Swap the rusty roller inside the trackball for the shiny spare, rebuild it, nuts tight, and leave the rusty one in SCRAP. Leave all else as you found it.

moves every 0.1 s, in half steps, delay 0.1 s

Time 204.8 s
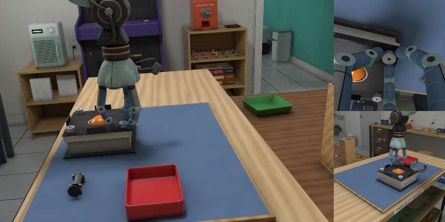C520 R469576440499600499480499402020t500482646i516509647m484509647e398464439

Rt500499500i498499500
Rt500502499i496498498m505497498
Rt500506497i492495495m509494495
hold
R500500500500494500500i494496496m507495496
R500500500500456500500i494496497
R500500500500418500500
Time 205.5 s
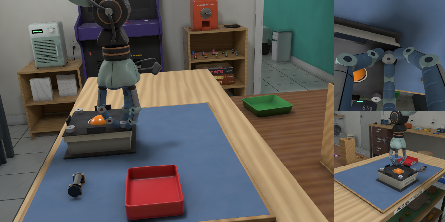C520 R469576440499600499482499402016t500483646i514508646m486508646e398464439

R500500502502400500500m508496497
R500498502502398500500t500507497i493494496m509496496
R500498500500398500500t500507497i492493495m510495495
R500500500500396500500i491493495m511494494
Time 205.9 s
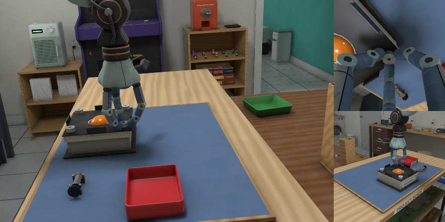C520 R469576440499600500549500413016t500483646i513509646m486508646e398464439

R498500500500396500500t500508497
R498498500500398500500
R500498500500396500500i491493495m510494495
R500500500500396500500
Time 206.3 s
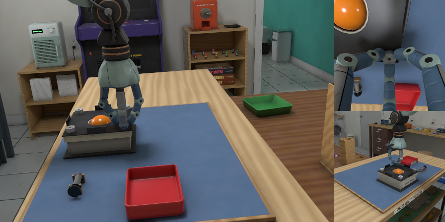C520 R469576440499600499596500473016t500484646i513509646m486508646e398464439

R500500500500398500500
R500498500500396502500
R500498500500396502500
R498500500502396500500
